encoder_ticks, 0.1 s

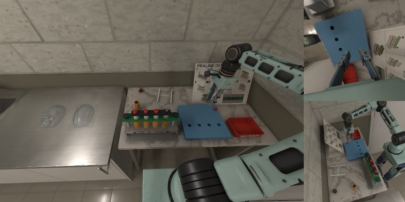R joints 84 64 94 102 -64 88 -71, 439 -232 167, 0 1 -100, 100 0 0, 34. Torso joints 411. Base. Camera -1 132 647, 68 -2 -74, -3 -100 0
3002,2779,3113,3210,1325,3049,1237,34,411,0,0,2048

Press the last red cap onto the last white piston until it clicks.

2991,2809,3072,3145,1285,3041,1174,34,411,0,0,2048
